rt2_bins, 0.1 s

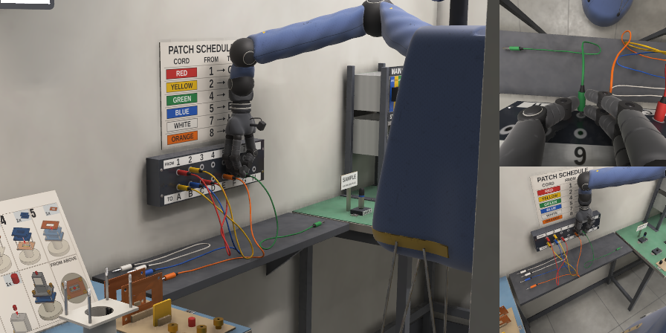R 818 -217 1035, -1 0 -100, 0 100 0, 7, tips 0 -17 177, 15 13 178, -15 13 178. Base. Camera -635 1636 1481, 60 -78 -18, -79 -61 0

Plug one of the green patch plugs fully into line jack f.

0 127 128 128 128 128 128 237 128 127 128 128 129 128 128 129 128 128 128 128
